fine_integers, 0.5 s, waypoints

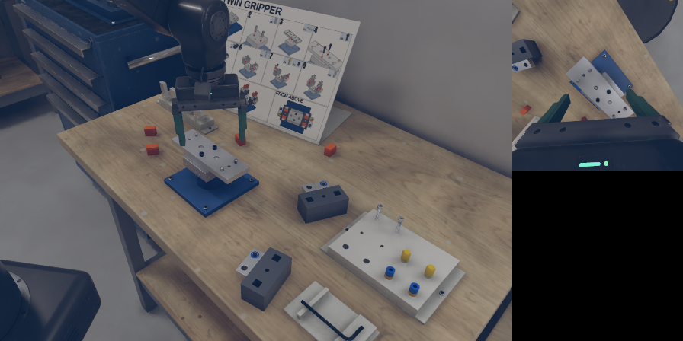R 472 -241 940, 1 0 -100, -28 96 0, 106. Base. Camera -166 -437 1386, 77 13 -63, 16 -99 -1
47158,-24094,94035,-4444,31050,-58,10561,0,0,0

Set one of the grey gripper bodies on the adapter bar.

46277,-31064,93767,-18284,25524,66,10561,2,-1,1
